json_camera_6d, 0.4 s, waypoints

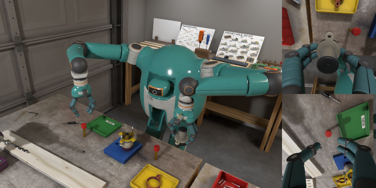R -274 85 1064, -4 89 46, 79 -25 55, 42, tips 0 -30 146, 12 29 147, -12 28 146. L 169 182 938, -3 90 44, -82 -28 50, 50, tips 0 34 145, 12 -33 146, -12 -33 146. Base. Camera 721, 4 -89 -45
{"right": {"position": [-0.274, 0.085, 1.064], "rotation": [-0.607, -0.389, 0.693, 0.794, -0.252, 0.553], "gripper": 0.042, "thumb": [0.000, -0.030, 0.146], "index": [0.012, 0.029, 0.147], "middle": [-0.012, 0.028, 0.146]}, "left": {"position": [0.169, 0.182, 0.938], "rotation": [-0.570, 0.350, -0.744, -0.821, -0.275, 0.500], "gripper": 0.050, "thumb": [0.000, 0.034, 0.145], "index": [0.012, -0.033, 0.146], "middle": [-0.012, -0.033, 0.146]}, "base": [0.000, 0.000, 0.000]}

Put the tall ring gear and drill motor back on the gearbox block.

{"right": {"position": [-0.284, 0.126, 1.089], "rotation": [-0.822, -0.293, 0.489, 0.569, -0.360, 0.740], "gripper": 0.042, "thumb": [0.000, -0.031, 0.145], "index": [0.012, 0.028, 0.146], "middle": [-0.012, 0.029, 0.146]}, "left": {"position": [0.101, 0.144, 0.941], "rotation": [-0.570, 0.353, -0.742, -0.821, -0.274, 0.501], "gripper": 0.036, "thumb": [0.000, 0.012, 0.139], "index": [0.012, -0.016, 0.142], "middle": [-0.012, -0.015, 0.142]}, "base": [0.000, 0.000, 0.000]}
